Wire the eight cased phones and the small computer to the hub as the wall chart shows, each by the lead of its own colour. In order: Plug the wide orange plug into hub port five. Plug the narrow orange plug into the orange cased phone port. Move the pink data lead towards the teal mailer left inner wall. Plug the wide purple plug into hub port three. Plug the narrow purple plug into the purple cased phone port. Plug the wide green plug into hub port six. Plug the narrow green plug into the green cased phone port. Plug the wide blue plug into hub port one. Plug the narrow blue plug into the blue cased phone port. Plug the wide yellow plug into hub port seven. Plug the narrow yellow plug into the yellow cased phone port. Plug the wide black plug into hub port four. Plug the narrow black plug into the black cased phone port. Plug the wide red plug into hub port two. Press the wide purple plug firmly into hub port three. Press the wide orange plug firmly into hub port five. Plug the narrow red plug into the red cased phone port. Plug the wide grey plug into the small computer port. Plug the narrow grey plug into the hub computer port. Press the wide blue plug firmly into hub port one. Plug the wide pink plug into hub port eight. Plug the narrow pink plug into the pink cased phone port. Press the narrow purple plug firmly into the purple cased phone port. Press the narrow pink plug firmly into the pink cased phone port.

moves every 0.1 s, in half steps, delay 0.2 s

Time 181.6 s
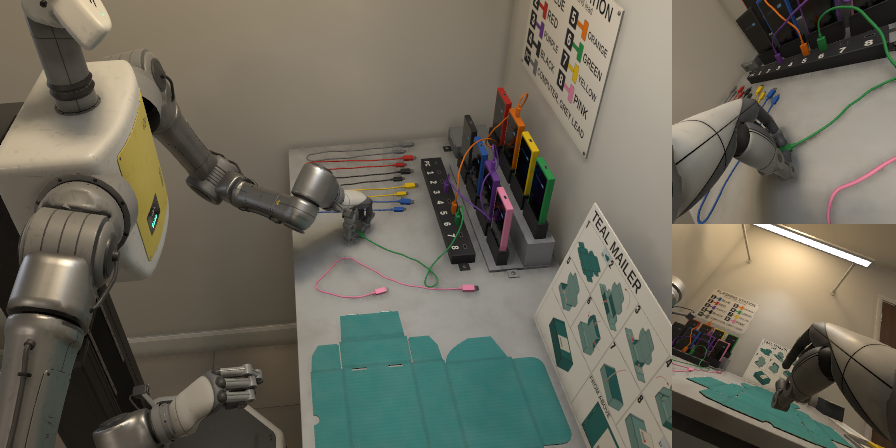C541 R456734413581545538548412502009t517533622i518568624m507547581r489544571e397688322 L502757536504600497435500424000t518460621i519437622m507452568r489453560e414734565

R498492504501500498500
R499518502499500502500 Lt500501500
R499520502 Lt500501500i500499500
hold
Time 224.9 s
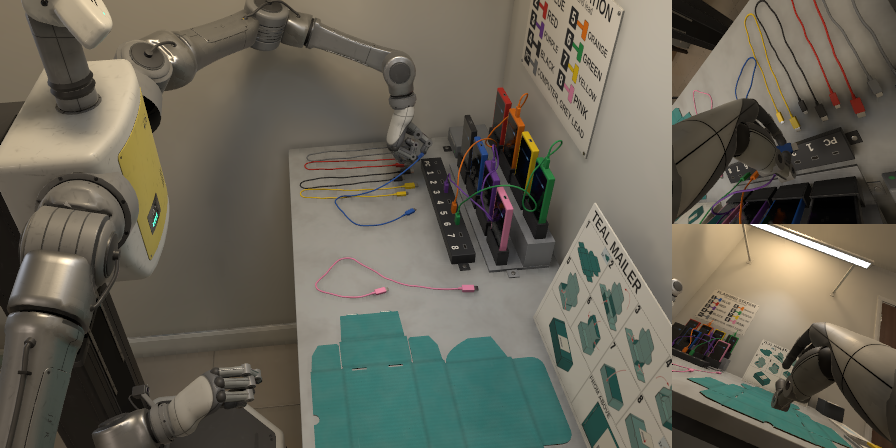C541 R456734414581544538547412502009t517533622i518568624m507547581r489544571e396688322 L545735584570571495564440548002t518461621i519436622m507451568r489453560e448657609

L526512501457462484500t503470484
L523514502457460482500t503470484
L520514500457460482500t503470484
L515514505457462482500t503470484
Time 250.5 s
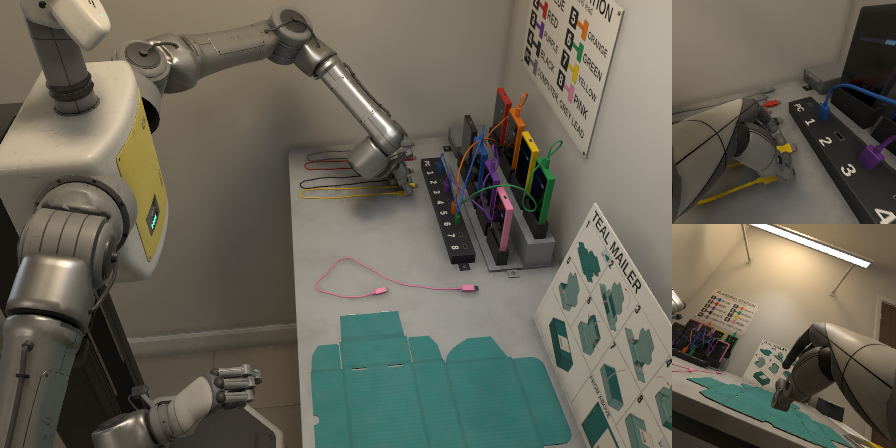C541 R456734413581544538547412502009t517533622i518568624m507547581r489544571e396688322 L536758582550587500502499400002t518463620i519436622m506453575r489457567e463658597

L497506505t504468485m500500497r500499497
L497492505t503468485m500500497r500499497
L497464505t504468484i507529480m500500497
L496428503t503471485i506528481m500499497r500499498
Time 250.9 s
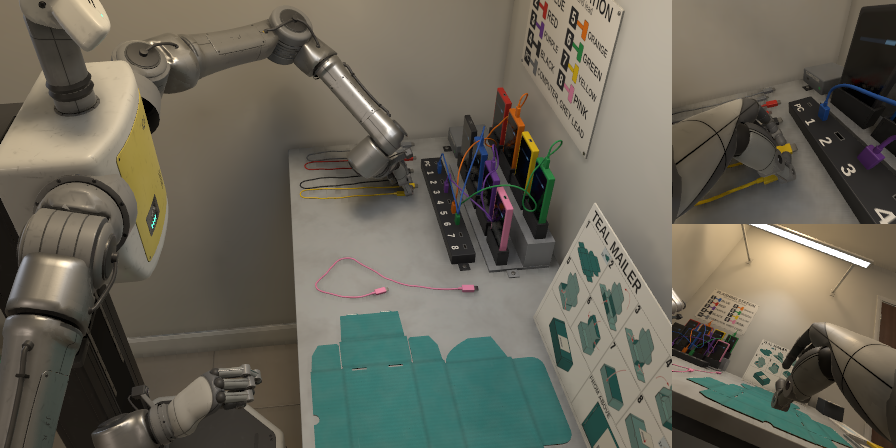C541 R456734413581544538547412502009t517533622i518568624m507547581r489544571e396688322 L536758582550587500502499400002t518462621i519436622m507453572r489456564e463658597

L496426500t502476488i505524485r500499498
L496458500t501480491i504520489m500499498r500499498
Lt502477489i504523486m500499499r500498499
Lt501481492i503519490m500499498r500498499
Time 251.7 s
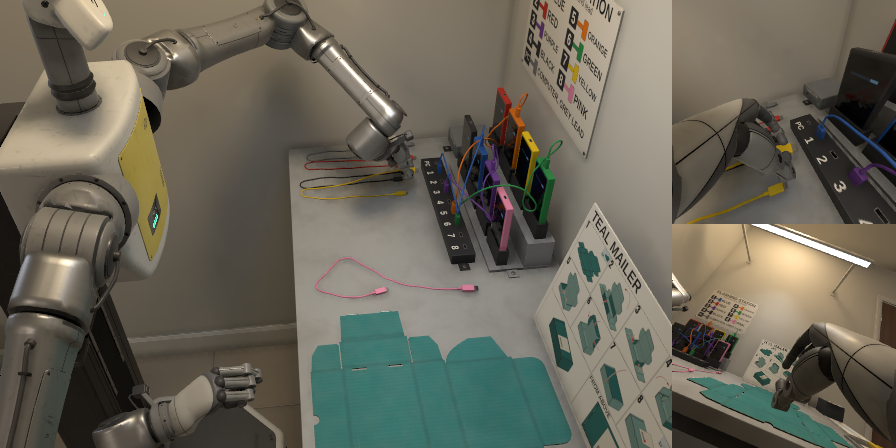C541 R456734414581544538547412502009t517533622i518568624m507547581r489544571e396688322 L536746583550587500501500400002t518462621i520436622m507451566r489452559e461650600

L498498499t501486495r500501501
L496492498492494498500t501486495
L493484497481486498500t501486495
L486474491469478496500t501486495m500501501
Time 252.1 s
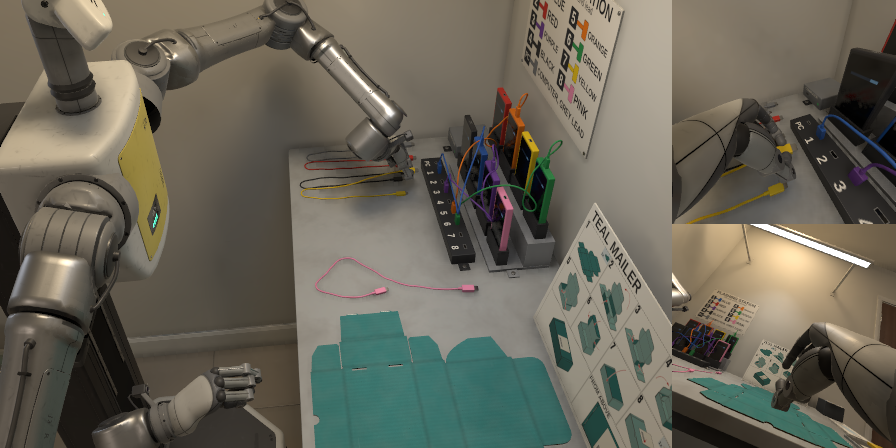C541 R456734414581544538547412502009t517533622i518568624m507547581r489544571e396688322 L536746583550587500501500400003t518462622i519436622m507451567r489453559e461650600

L483468483458470496500t501486495
L483468475451466497500t501484494i503515493
L487470467448466498500t502481491i504518490
L490474460448466498500t502478490i504521488
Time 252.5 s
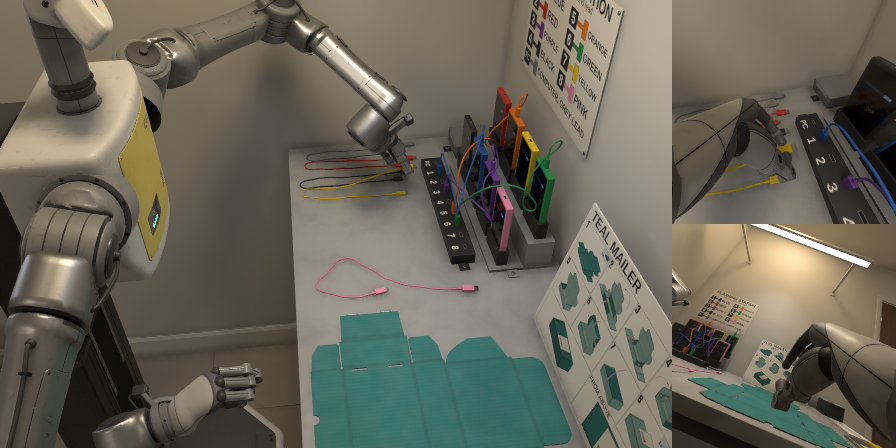C541 R456734414581544538547412502009t517533622i518568624m507547581r489544571e396688322 L534740579553584488519475405003t518462622i519436622m507452568r489454560e454647605

L493478455448466498500t502474487i505524485
L494482451447466500500t503471485i506527482e484502510
L498486448447466500500t504468482i506529479e485512508
L499490445446466501500t504468483e485518508
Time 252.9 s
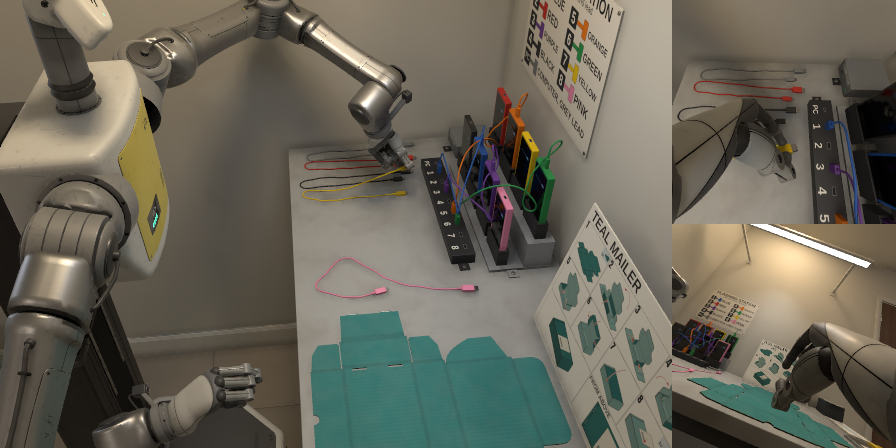C541 R456734414581544538547412502009t517533622i518568624m507547581r489544571e396688322 L532736571559577475538446425002t518462621i520436622m507452568r489454560e450647608

L502492444446466501500t503468483
L504494444448464502500t503468483
L506494445448464502500t504468482
L507496446448464502500t504469482
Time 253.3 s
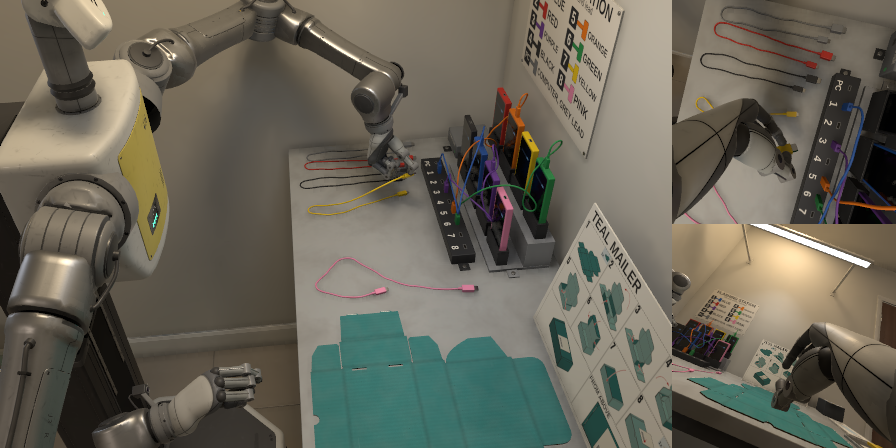C541 R456734414581544538547412502009t517533622i518568624m507547581r489544571e396688322 L533733558568564463554423467002t518462622i519436622m507452568r489454560e447652610

L509496447447464504500t504469482
L510498450449464505500t504468482
L514500451449464505500t504469483
L516500452449462505500t504469482
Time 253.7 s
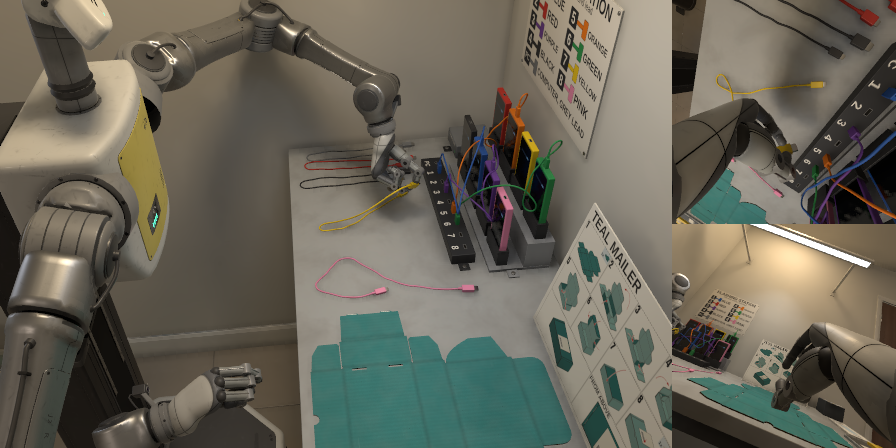C541 R456734414581544538547412502009t517533622i518568624m507547581r489544571e396688322 L536731547576552461560421512002t518462621i519435622m507452568r489454560e445660610

L518502456450460508500t504469482
L522504457450460508500t504469482
L526504459450460508500t504469482
L529506463453460507500t504469482
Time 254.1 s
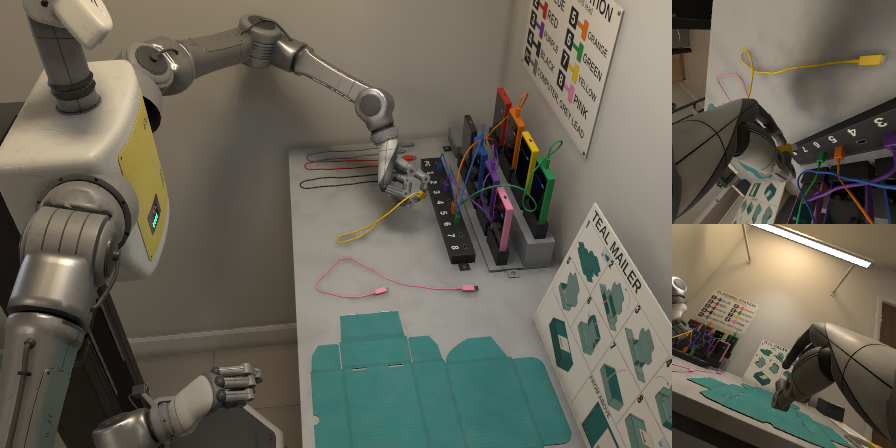C541 R456734414581544538547412502009t517533622i518568624m507547581r489544571e396688322 L540731537584544467555436554002t518462622i519435622m507452568r489454560e443671608

L531510466455460507500t504469482
L534514470454458509500t504469482
L537516473456456510500t503469482
L539520478457454511500t503469482
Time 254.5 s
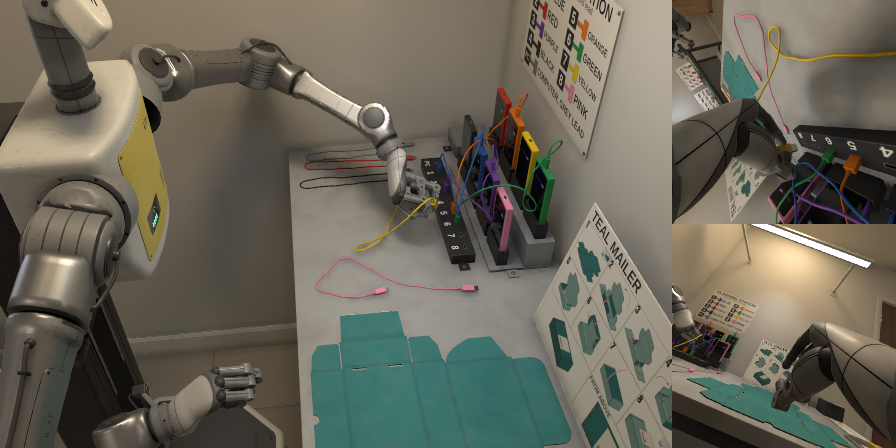C541 R456734414581544538547412502009t517533622i518568624m507547581r489544571e396688322 L548733530589540478537463585002t518461622i519435622m507452568r489454560e442684603

L539524483457454511500t504467481i507532478
L534526489463458509500t504467481
L529528494470462508500t504467481
L523524498477468507500t504466481
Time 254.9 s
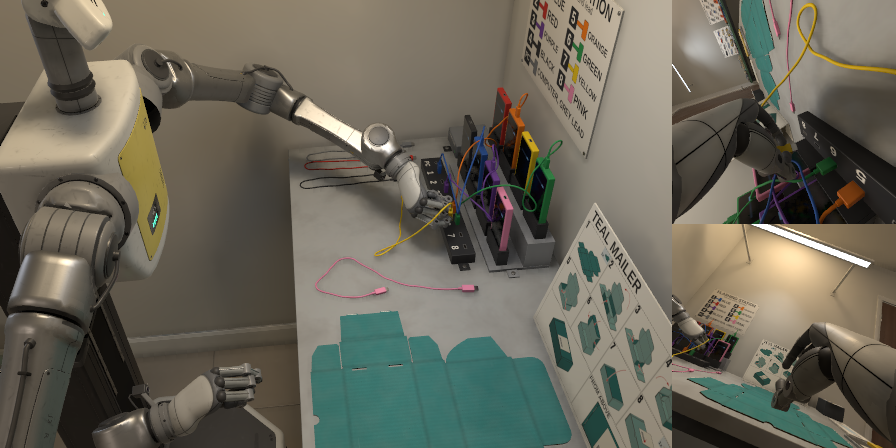C541 R456734414581544538547412502009t517533622i518568624m507547581r489544571e396688322 L555737527590543493512491599002t518461622i519435623m507452568r489454560e443694598

L516518499483476503500t504466481
L506516501491486500500t504468482i507531479
L499516502t503471484i506529481m500499499
L498508499500498500500t503476488i505525486m500499498r500499499
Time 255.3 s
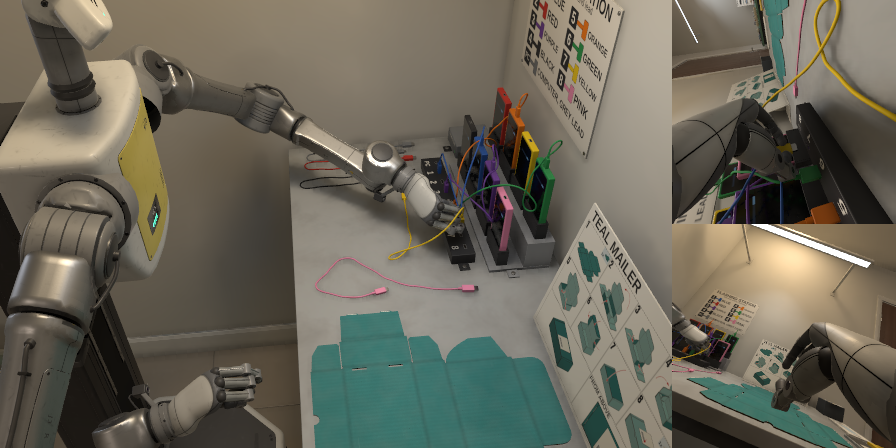C541 R456734414581544538547412502009t517533622i518568624m507547581r489544571e396688322 L561742527588548505490509599002t518461622i519435623m507452568r489454560e442702591

Lt502481492i504520490r500499498
Lt502484493i503517492r500499499
L499500502t501483493
Lt502480491i504520489m500500501r500500501
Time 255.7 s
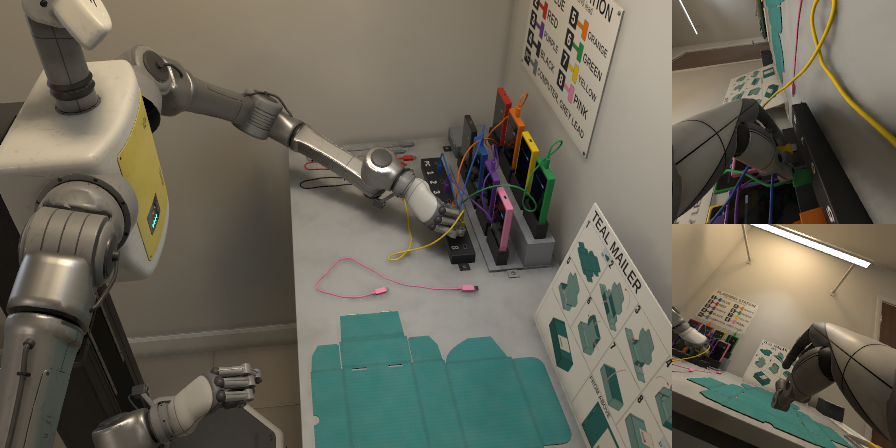C541 R456734414581544538547412502009t517533622i518568624m507547581r489544571e396688322 L561744527587548507487510599003t518462622i519436623m507451566r489453559e442704590

Lt503476489i505523487
Lt503474488i505525485r500501501
Lt504470485i506528482
Lt504467482i507531478
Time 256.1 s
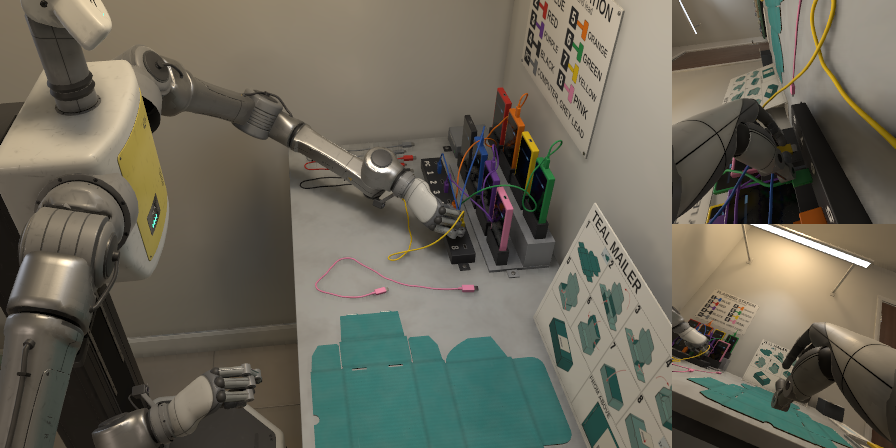C541 R456734414581544538547412502009t517533622i518568624m507547581r489544571e396688322 L561744527588548507487510599002t518462622i519436623m507451567r489453559e442704590

Lt505465480i508532476
Lt505465480i508533476
Lt505466480
Lt505466480
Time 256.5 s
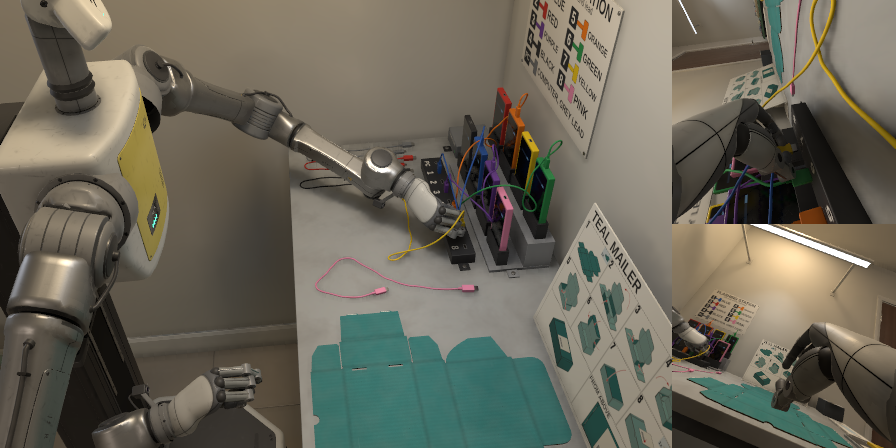C541 R456734414581544538547412502009t517533622i518568624m507547581r489544571e396688322 L561744527588548507487510599002t518461622i519435623m507451567r489454560e442704590

Lt505466480
Lt505466480
Lt505466480
Lt505466480
Lt505466480
Lt504469484i507530480
Lt503474487i505526484m500500499r500499498
Lt502479491i504522489m500500498
Lt501483493i503518491m500500499r500499499
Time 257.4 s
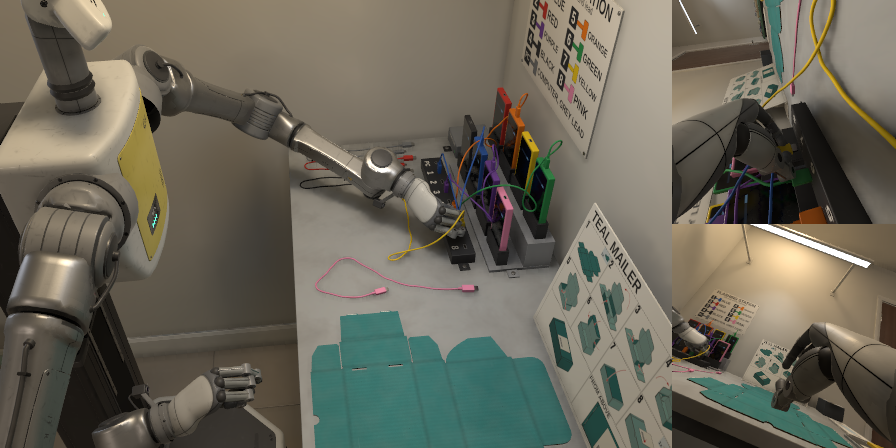C541 R456734414581544538547412502009t517533622i518568624m507547581r489544571e396688322 L561744527588548507487510599002t518461622i519435624m507451567r489453560e442704590

Lt502483493
Lt502479491i504521489m500500501r500500501
Lt503476489i505524486m500501502
Lt503472486i506527483
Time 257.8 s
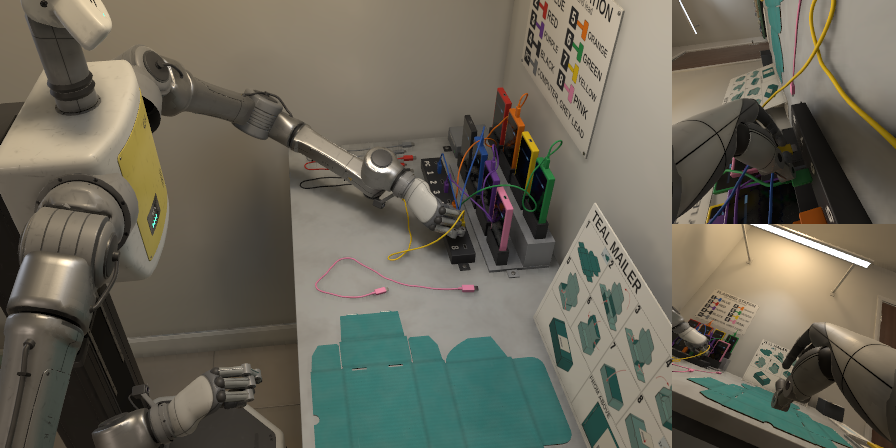C541 R456734414581544538547412502009t517533622i518568624m507547581r489544571e396688322 L561744527588548507487510599002t518461622i518436624m507451566r489453559e442704590

Lt502476489i504524486m501500500
Lt502481492i503520490
Lt502481491i504520489
Lt502483493i502518491
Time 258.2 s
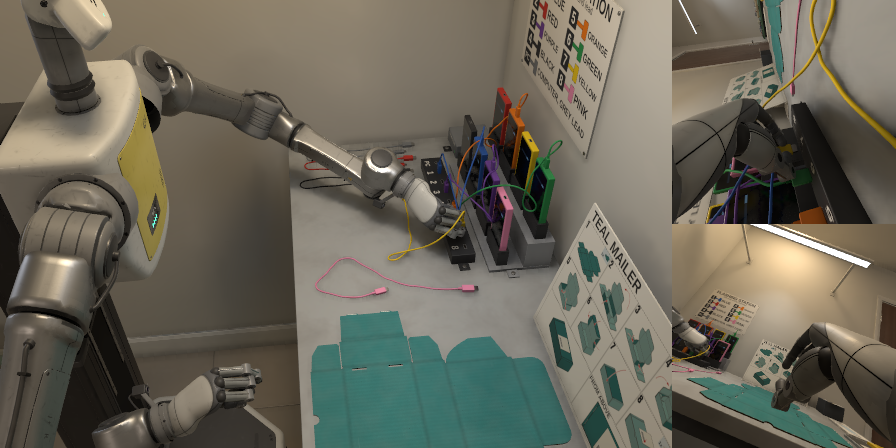C541 R456734414581544538547412502009t517533622i518568624m507547581r489544571e396688322 L561744527588548507487510599002t518461622i520436624m507451567r489453559e442704590

Lt502482493i502518490m500500501
Lt502478491i504521488
Lt503475488i505524485r500501501
Lt503475488i505525485
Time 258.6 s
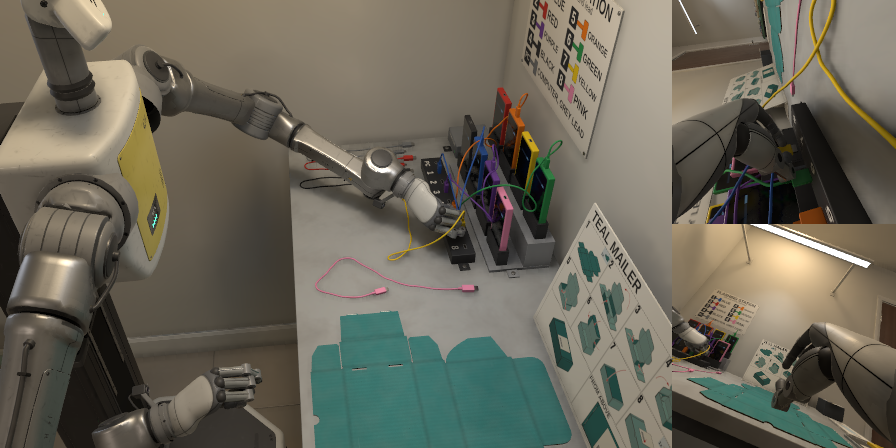C541 R456734414581544538547412502009t517533622i518568624m507547581r489544571e396688322 L561744527588548507487510599002t518462623i519436624m507451567r489453559e442704590

Lt502480491i502520489m500500499r499500500
Lt502480491i503520489
Lt502480492
Lt502482493i501518490m499500500r501500500
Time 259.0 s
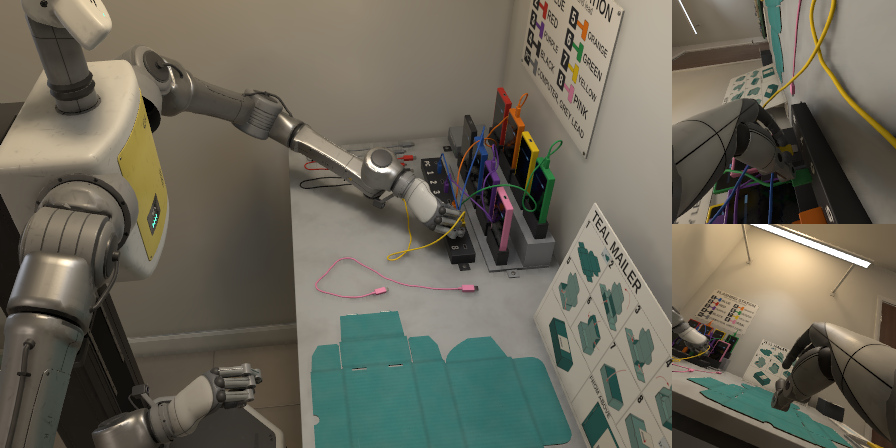C541 R456734414581544538547412502009t517533622i518568624m507547581r489544571e396688322 L561744527588548507487510599002t518461622i521436624m507451567r489453560e442704590

Lt502482493
Lt502480491i503520489m500500501
Lt503476489i505523486
Lt503476489
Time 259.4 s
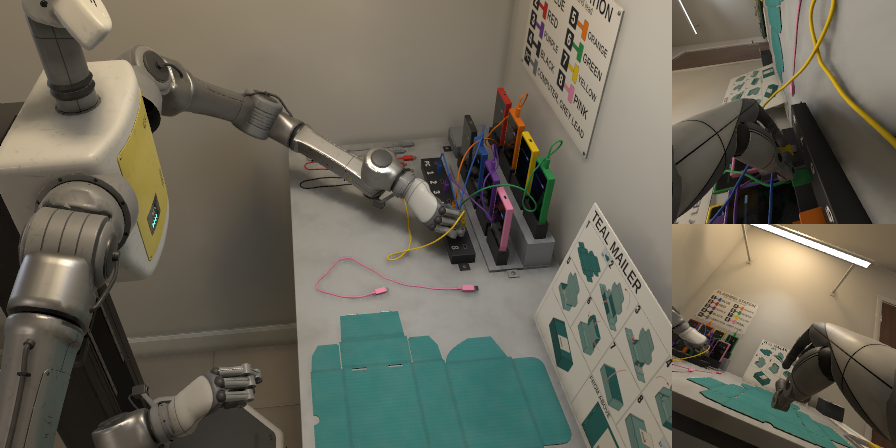C541 R456734414581544538547412502009t517533622i518568624m507547581r489544571e396688322 L561744527588548507487510599002t518462623i518436624m507451567r489453560e442704590

Lt502478490i504521488
L496500498505498504500t502482492i504519490
L495504497510496507500t502481492
L496506500508496506500t503479491i504521488
L496510503t503475488i505525485
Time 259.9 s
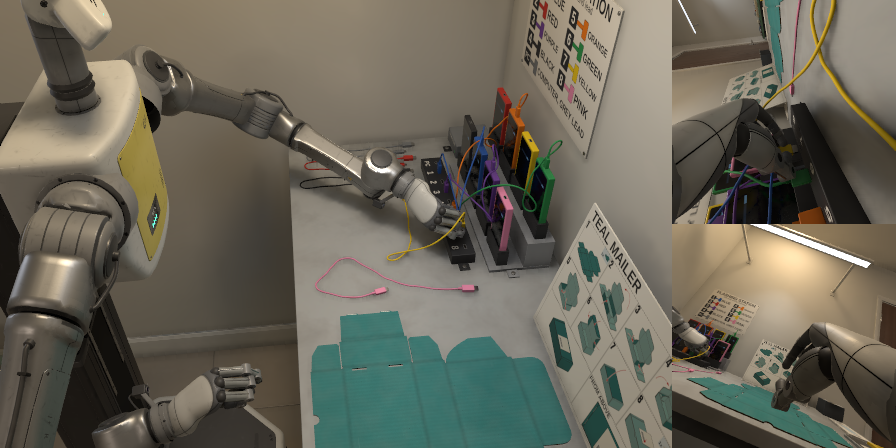C541 R456734414581544538547412502009t517533622i518568624m507547581r489544571e396688322 L561745527587549509486507599002t518462623i518436624m507451568r489453560e445698592

L497506501t502478490i504522488
Lt502480491i504520489
L497502501t503477489i504523486
Lt503473487i504526483
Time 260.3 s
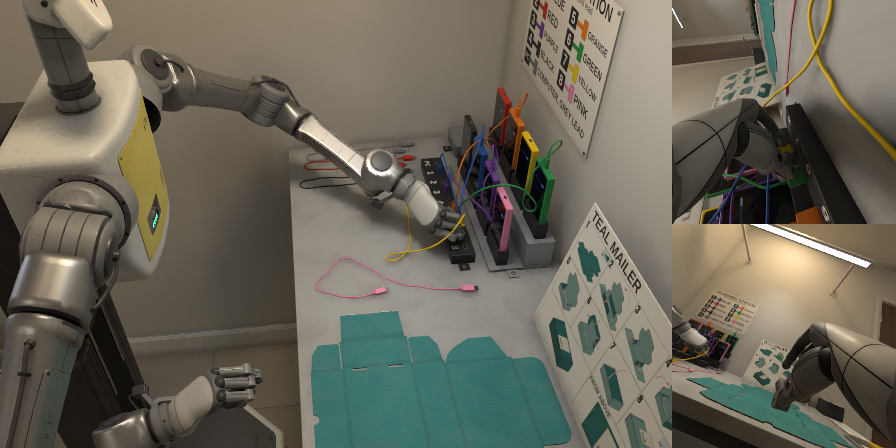C541 R456734414581544538547412502009t517533622i518568624m507547581r489544571e396688322 L560746527585551512484504599002t518461623i520436624m507451568r489453560e446697593

Lt504470484i506529480
Lt505467482i507532477
Lt505464479i508534474
Lt505464479
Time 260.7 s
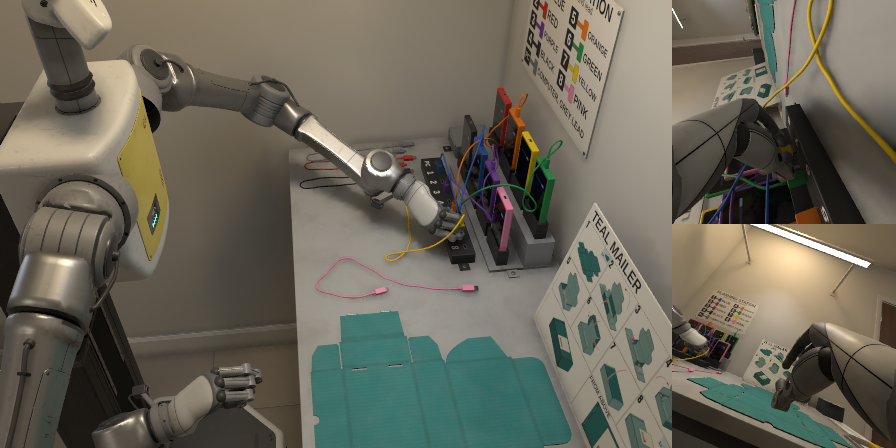C541 R456734414581544538547412502009t517533622i518568624m507547581r489544571e396688322 L560746527585551512484504599002t518462623i519436624m507451568r489453560e446697593

Lt505464479
Lt505464479
Lt505464479
Lt505465479
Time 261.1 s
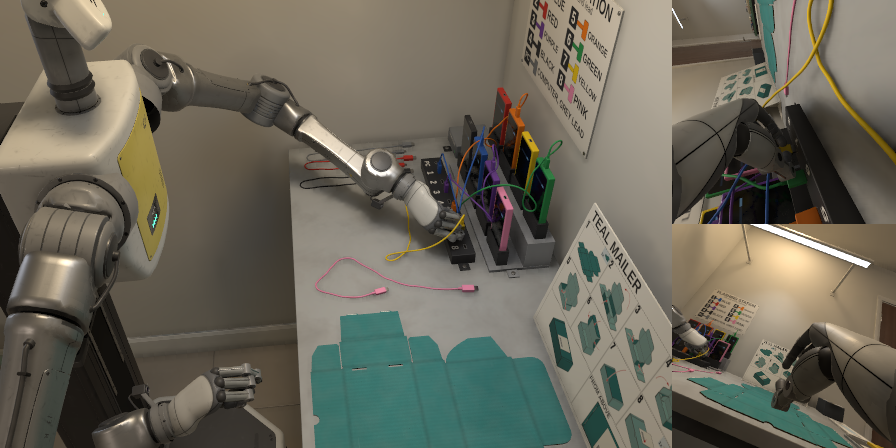C541 R456734414581544538547412502009t517533622i518568624m507547581r489544571e396688322 L560746527585551512484504599001t518461623i519435624m507451568r489453560e446697593

L498502499t505465479
L497508501497496501500t505465479
L497514501496496500500t505465479
L498516499t505465479
L498518499t505465479
L500520500t505465479
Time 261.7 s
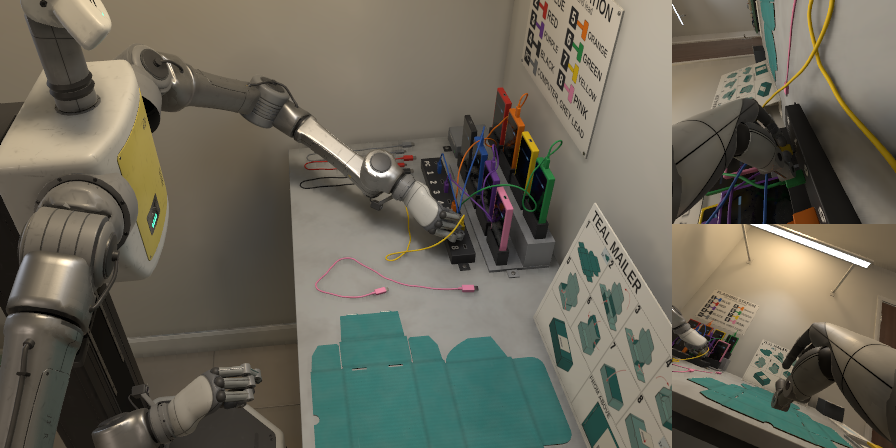C541 R456734414581544538547412502009t517533622i518568624m507547581r489544571e396688322 L560747527585551512482506598001t518460623i519435624m507451568r489453560e446698592

L502518501t505465479
Lt505465479
Lt505465479
Lt505465479
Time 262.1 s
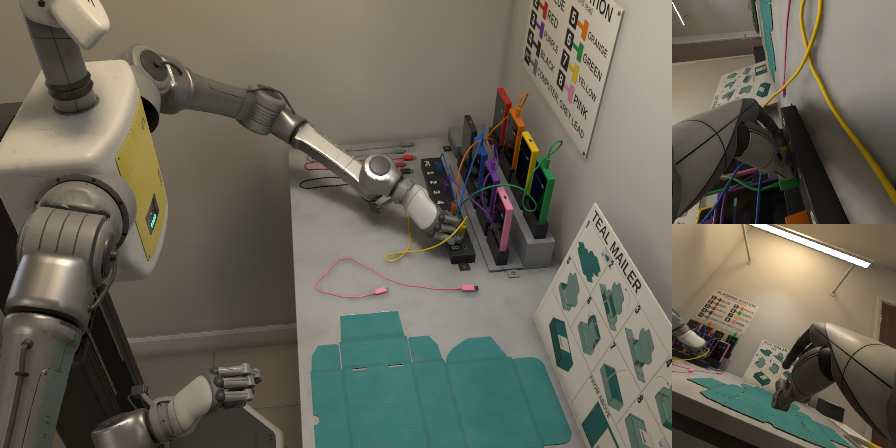C541 R455734414581544538547412502009t517533622i518568624m507547581r489544571e396688322 L560749527585551512483506598001t518460622i519435624m507451568r489453560e444702590

Lt505465479
Lt505465479
Lt505465479
L500508500t504467481i507533476m500501501r500501501
L497502501t502480490i504522487m500502505r500502505
L496500503t500498498i501505497m499500507r500501507
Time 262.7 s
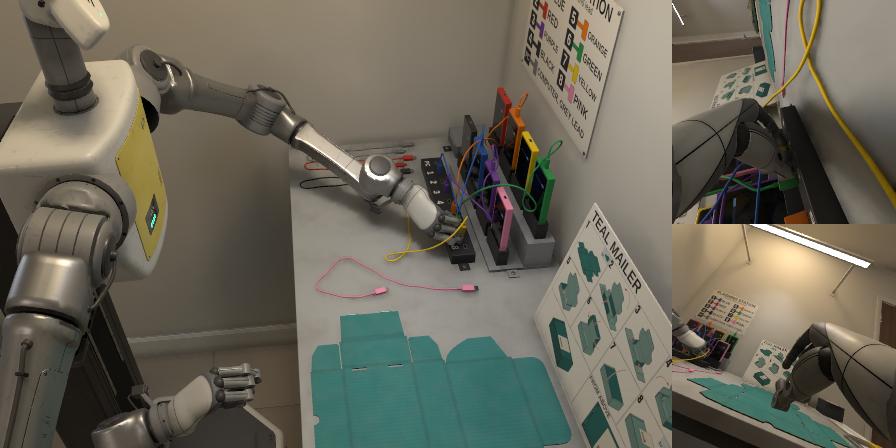C541 R455734414581544538547412502009t517533622i518568624m507547581r489544571e396688322 L560749527585551512483506598001t518460622i519435624m507451568r489453560e444701590

Lt499506499i499496499m499501510r500502509
L499496502t499507500m500501508r500502507
L499488502t499507500i498495500m500501504
L502480501m500500502
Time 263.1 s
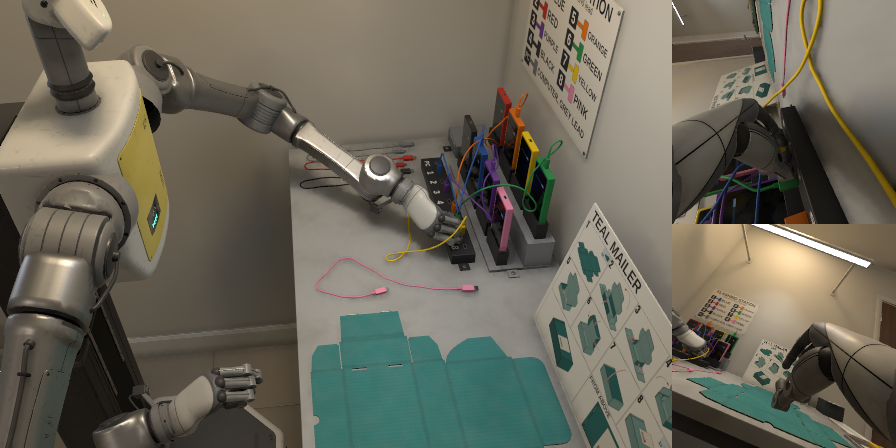C541 R456734413581544538547412502009t517533622i518568624m507547581r489544571e396688322 L560749527585551512482506598003t518463621i519434623m506453577r489456568e444700591

L503478499t500501500i500500501
L503480499t500499500i500501500
L502480501i500501500
L502478501
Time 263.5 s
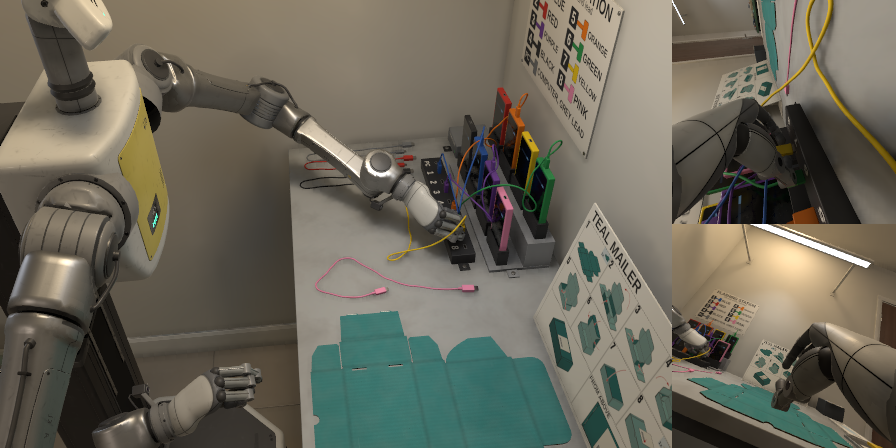C541 R456734414581544538547412502009t517533622i518568624m507547581r489544571e396688322 L560746527585551512482506598010t517468622i518430624m507453580r489457571e446697593

L503478499i500501500
L501484498
L500490500
hold
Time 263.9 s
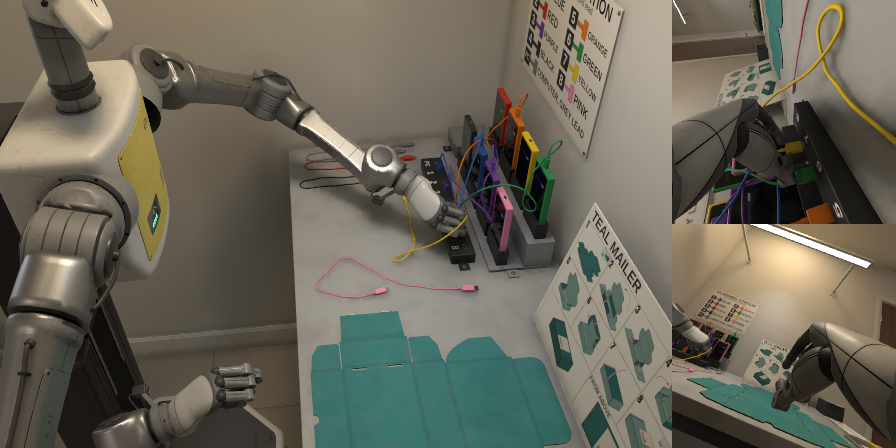C541 R456734414581544538547412502009t517533622i518568624m507547581r489544571e396688322 L561742527585551512482506598009t517467622i518431624m507453580r489457571e449692595

hold
Lt500499500i500502500
Lt501496500i501505500
hold
Lt501496501i501505500
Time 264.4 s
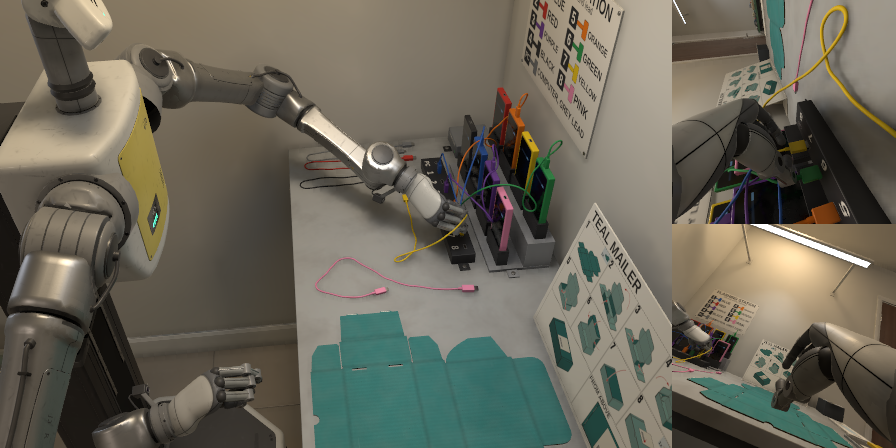C541 R456734414581544538547412502009t517533622i518568624m507547581r489544571e396688322 L561741527585551512482506598007t517466622i518433624m507453580r489457571e449692595

Lt501496501i500505500
Lt501496500
Lt501492497i501508496m500500499r500500499
Lt500498500i500501500m500500501r500500501
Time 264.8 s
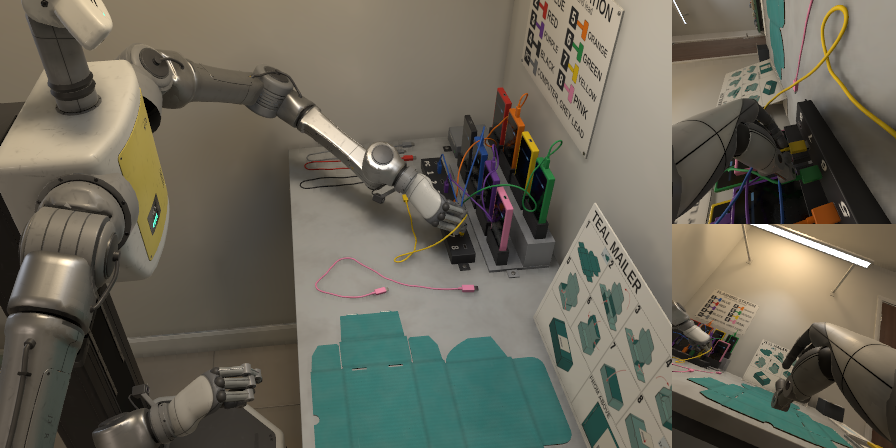C541 R456734414581544538547412502009t517533622i518568624m507547581r489544571e396688322 L561741527585551512482506598000t518462623i519438624m507453580r489457571e449692595

hold
Lr500500501
Lm500499500
L497506501t500501500m500499500
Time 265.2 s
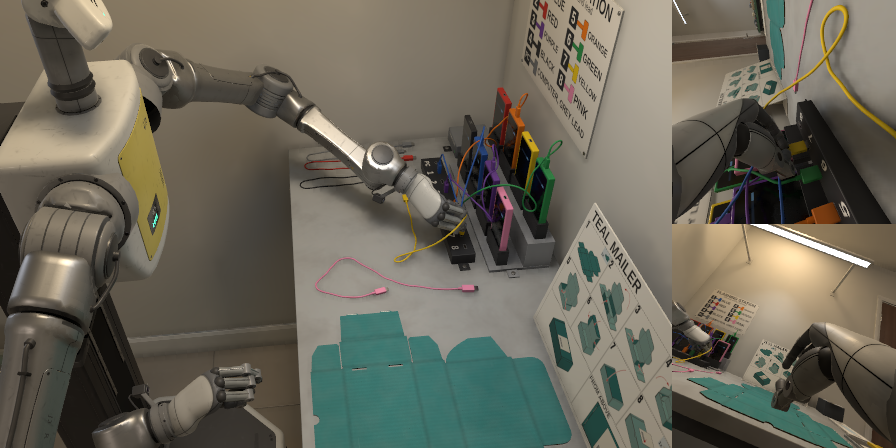C541 R456734414581544538547412502009t517533622i518568624m507547581r489544571e396688322 L561741527585551512482506598000t518459622i519439624m507454580r489457572e449692595

L497514501
L497520501
L497524501
L498526499
L499526502i500501499
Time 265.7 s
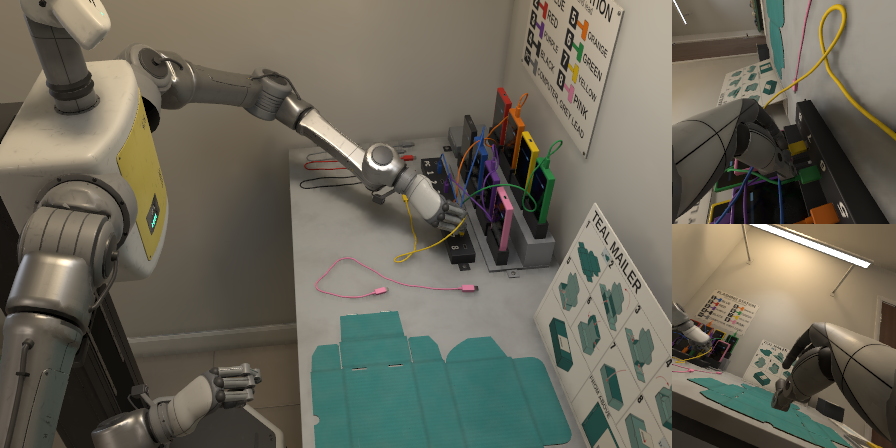C541 R455734413581544538547412502009t517533622i518568624m507547581r489544571e396688322 L561742527585551512482506598000t518459622i519439624m507453580r489457572e448694594

L499530502t499502501
L497534501t500496499i501506497m500500499r500500498
L499536502t501489497i503512494m500500496r500500497
Lt502480493i504520489r500500497
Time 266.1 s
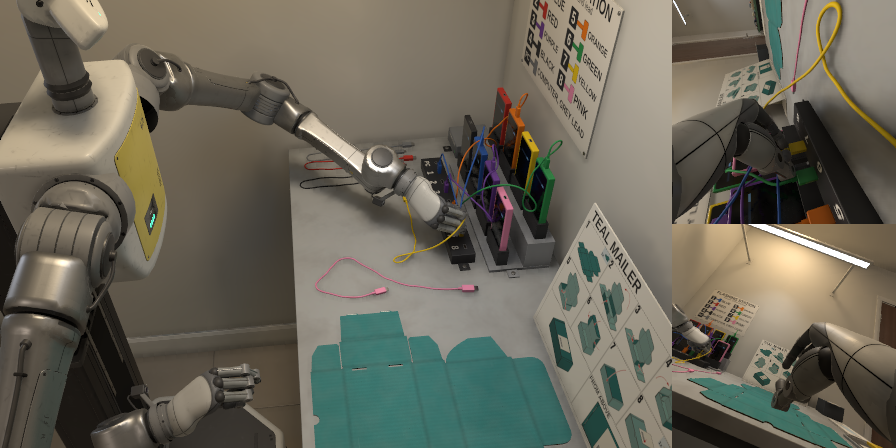C541 R455734413581544538547412502009t517533622i518568624m507547581r489544571e396688322 L561743527586550512482506598000t518460621i519439623m507453580r489457572e447696593

Lt503473488i506527482m500500497r500500497
Lt502475488i505525483m500500497r500500497
R504496502 L497534501t502477489i504521486r500500497
R502484501501500498500 L496520503t501483493i503515491m500500499r500500499
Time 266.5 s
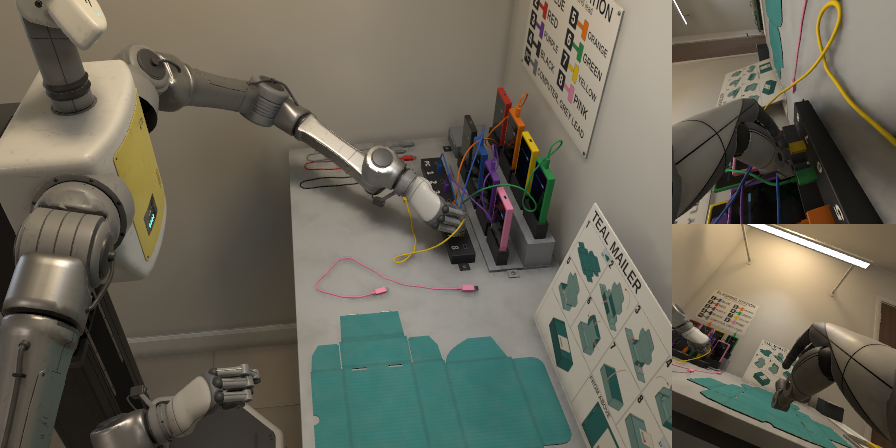C541 R455734413581544538547412502009t517533622i518568624m507547581r489544571e396688322 L562743527586550512482507598000t518458620i520443622m507453576r489457568e447697592

R501472503502500496500 L496504503t500496498i501502498m500500502r500500503
R501488503 L496500503t499506501i499491502m500501504r500500505
R497514501499500502500 Lt498509502i498489503m500501504
R496520500 Lt498510502i497488503m500500503
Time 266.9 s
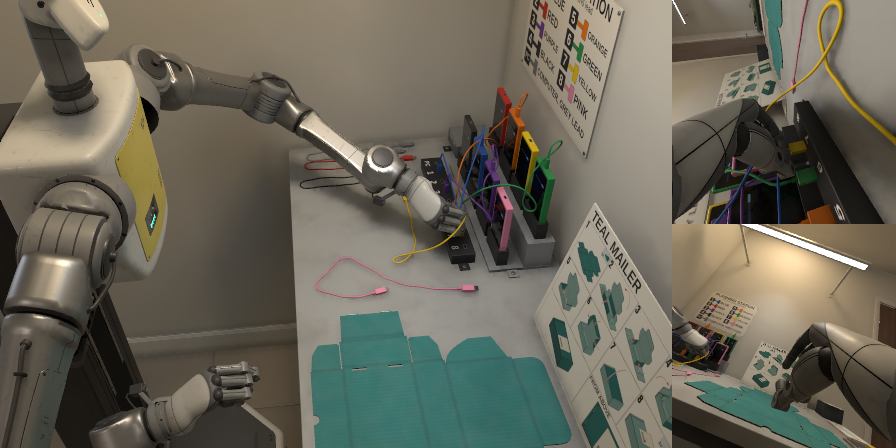C541 R455731413582543539546411501009t517533622i518568624m507547581r489544571e396687321 L561743527585551512482506598000t518458621i520443621m507453575r489457567e448694593

Lt498509502i498492502m500500502r500500501
Lt499503501i499499500m500499502
L497496501t500499500i500502500
L489492499
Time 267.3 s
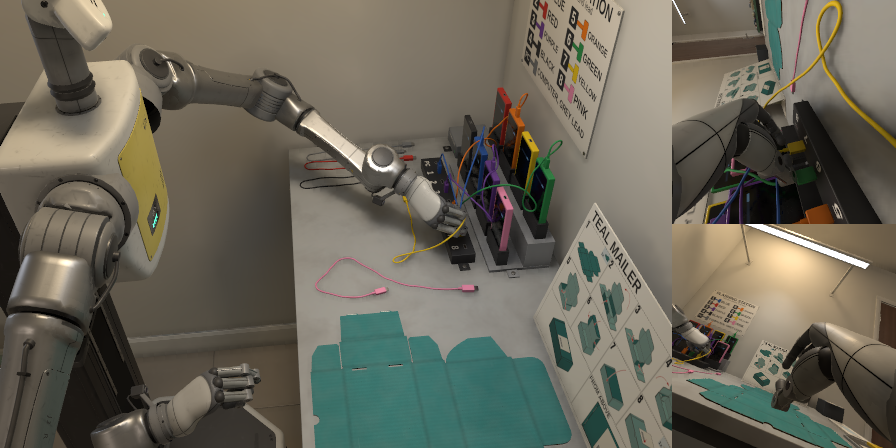C541 R455733413581544538547412502009t517533622i518568624m507547581r489544571e396688322 L561743527585551512482506598009t517467622i518431624m507453579r489457571e448694594

L481486498
L471482495504494495500t500499500
L468482494509490491500
L469488495514482484500m499500500
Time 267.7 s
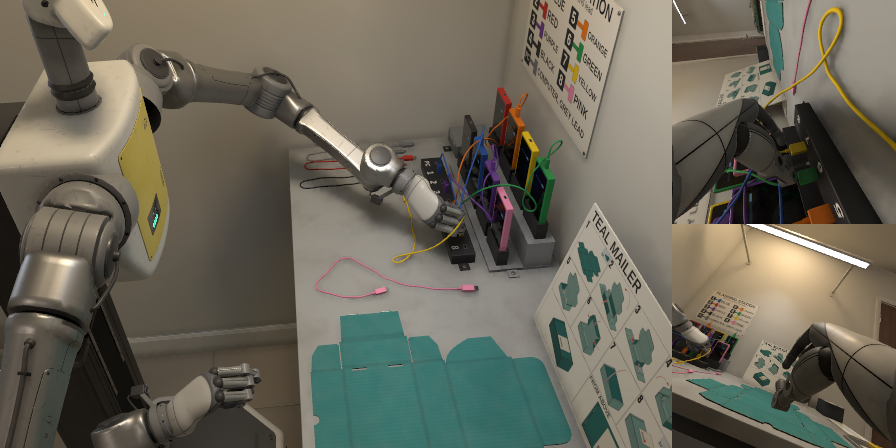C541 R455733413581544538547412502009t517533622i518568624m507547581r489544571e396688322 L560742527585551512482506598008t517467622i518432624m507453580r489457571e448692595

L472496498522474482500
L472498507531466481500
L473500516539464487500e538490476
L473502520545464499500
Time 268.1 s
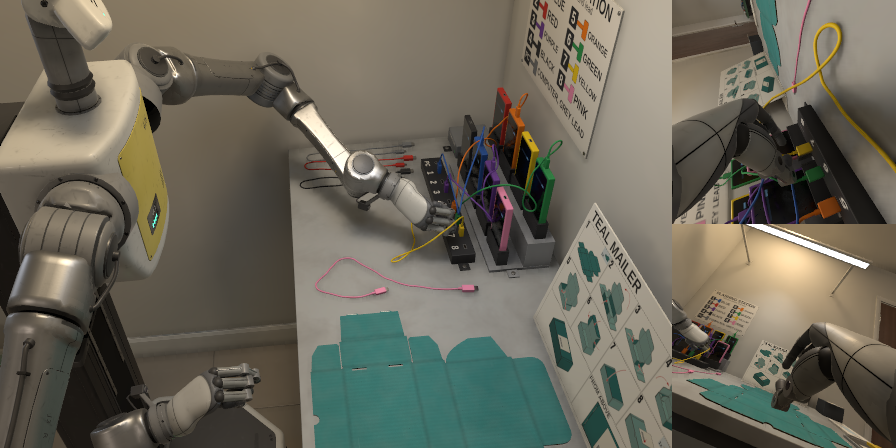C541 R455733413581544538547412502009t517533622i518568624m507547581r489544571e396688322 L554739527587540528470499595007t517466622i518432624m506453580r489457571e450685597

L476502522549466508500
L478504523551470517500
L484502521552474526500
L484502519548478534500e554478455
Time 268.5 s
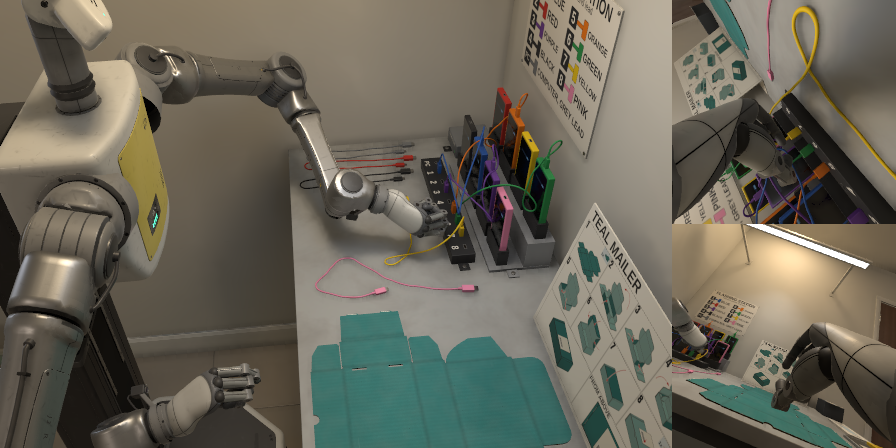C541 R455733413581544538547412502009t517533622i518568624m507547581r489544571e396688322 L548739532578524558448472581007t517466622i518433624m506453580r489457571e458684592

L486502520546480539500
L487498518543486544500
L487496518540490547500
L489494519536494550500
